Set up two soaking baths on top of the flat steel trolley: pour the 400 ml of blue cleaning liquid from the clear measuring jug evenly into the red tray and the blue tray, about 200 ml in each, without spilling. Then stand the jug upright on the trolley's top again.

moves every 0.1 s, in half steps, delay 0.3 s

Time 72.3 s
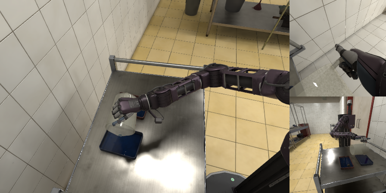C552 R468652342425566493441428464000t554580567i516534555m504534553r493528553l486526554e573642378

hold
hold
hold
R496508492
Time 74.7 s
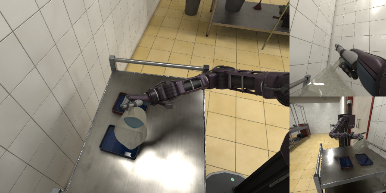C552 R479645341438547437428434521000t554580567i516534555m504533555r493528553l486526554e583647380

R533524509473500485500m499501498
Rm500501499
hold
hold
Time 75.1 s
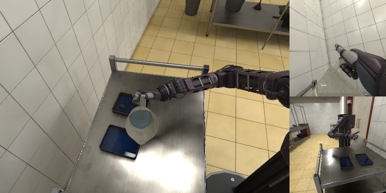C552 R490643347442531425424446537000t554580567i516533555m505533555r493528553l486526554e594649383

hold
R496520492502502491500
R498520493499502492500m500500499l502499500
R504522495496502489500l502500500
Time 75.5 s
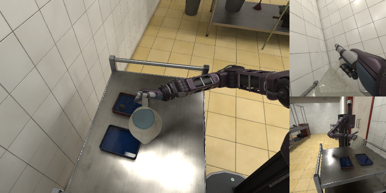C552 R491643347442529424424447538000t554580567i516533555m505534554r493528553l486526554e596649383

R511526496492502487500
R524526495489500487500m499501499r498503497
R534528495487500488500
R538536496485500487500m500501500l502500500
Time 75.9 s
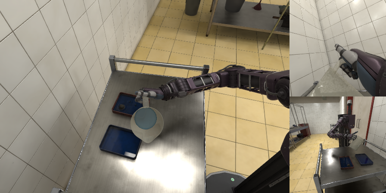C552 R492643348442527423424449540000t554580567i516533555m505534553r493528552l486526553e597649383

R537544497482500484500r498503497
R533554499481500486500m501500501l502500500
R532558501479500487500m501500501
R529562501481500489500
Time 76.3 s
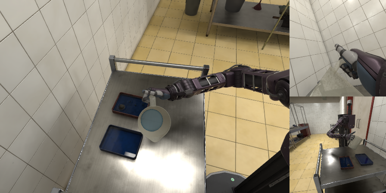C552 R499644349443520420422455543000t554580567i516533555m504534553r493529551l486527552e604649384

R529560501481498489500
R526558502480498490500
R525554503479498492500
R521550505479500492500
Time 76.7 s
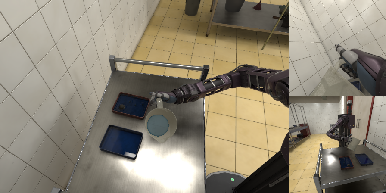C552 R506652351445511417420464548000t554580567i516533555m505534554r493530551l486528551e611649384

R518550506479500492500
R514544505479500495500
R511540506479498495500
R507534508478498493500
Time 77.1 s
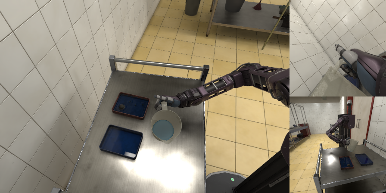C552 R511660354447502415418474551000t554580567i516533555m505534554r493530551l486528551e615648385

R502532511479498492500
R497530510480500493500
R494530508482500494500m499500499
R494528505484500495500l502500500
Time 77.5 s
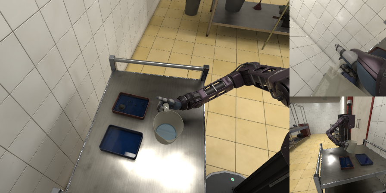C552 R513666357448492415417484553000t554580567i516533555m505534554r493530551l486528551e614647386

R496526502488500496500l502501499
R498520499
R499516494i500501499l502501499
hold
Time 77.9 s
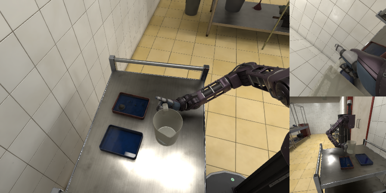C552 R513671360449484416416492553000t554580567i516534555m504534554r493530550l486528551e612647386

R498510489l501501499
hold
Ri500501499m501499501l501502499
Rl501502498
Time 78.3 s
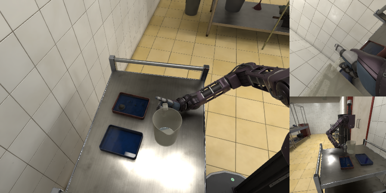C552 R513673361449483416416493553000t555580567i516534554m504534553r493531550l486529550e611648385

Rt500500501i501498504m500499507r499500508l498500507
Rt500500501i502498505r499499507l498500508
Rt499500500i502499506m500499506r499499507l498501508
Ri501498504m500498505r500498504l499500505
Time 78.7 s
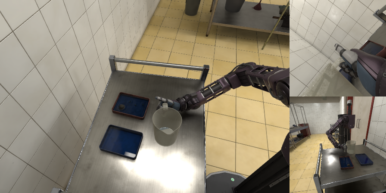C552 R513673361448484416416493553000t555580567i516535554m505533554r493532550l486530550e611647386

R499500487496500502500i499497503m500498504r500498504l500499503
Ri499497502m500498504r500498503l501498502
Ri499497502m500498504r500498504l500498503
Ri499498503m500498504r500498504l500498503
